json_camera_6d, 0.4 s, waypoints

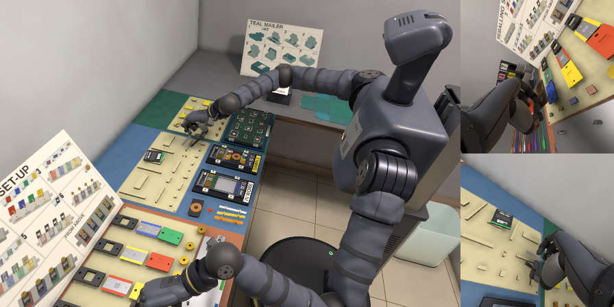R -143 -67 1197, -21 71 67, -89 -43 17, 4, tips 18 33 106, 18 61 108, 6 43 74, -10 40 66, -21 39 60. L -169 364 667, -29 93 21, 96 28 8, 0, tips 18 -40 105, 19 -52 108, 7 -45 63, -10 -43 56, -22 -42 51. Base. Camera 790, 10 -76 -65
{"right": {"position": [-0.143, -0.067, 1.197], "rotation": [-0.410, 0.560, -0.720, -0.887, -0.428, 0.173], "gripper": 0.004, "thumb": [0.018, 0.033, 0.106], "index": [0.018, 0.061, 0.108], "middle": [0.006, 0.043, 0.074], "ring": [-0.010, 0.040, 0.066], "little": [-0.021, 0.039, 0.060]}, "left": {"position": [-0.169, 0.364, 0.667], "rotation": [-0.020, -0.227, 0.974, 0.957, 0.277, 0.084], "gripper": 0.000, "thumb": [0.018, -0.040, 0.105], "index": [0.019, -0.052, 0.108], "middle": [0.007, -0.045, 0.063], "ring": [-0.010, -0.043, 0.056], "little": [-0.022, -0.042, 0.051]}, "base": [0.000, 0.000, 0.000]}

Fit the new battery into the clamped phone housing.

{"right": {"position": [-0.186, -0.048, 1.177], "rotation": [-0.323, 0.591, -0.740, -0.921, -0.376, 0.102], "gripper": 0.004, "thumb": [0.018, 0.033, 0.106], "index": [0.018, 0.061, 0.108], "middle": [0.006, 0.043, 0.074], "ring": [-0.010, 0.041, 0.066], "little": [-0.021, 0.039, 0.060]}, "left": {"position": [-0.206, 0.422, 0.595], "rotation": [-0.037, -0.226, 0.973, 0.959, 0.265, 0.098], "gripper": 0.000, "thumb": [0.019, -0.051, 0.098], "index": [0.022, -0.039, 0.098], "middle": [0.007, -0.045, 0.063], "ring": [-0.010, -0.044, 0.056], "little": [-0.022, -0.042, 0.051]}, "base": [0.000, 0.000, 0.000]}
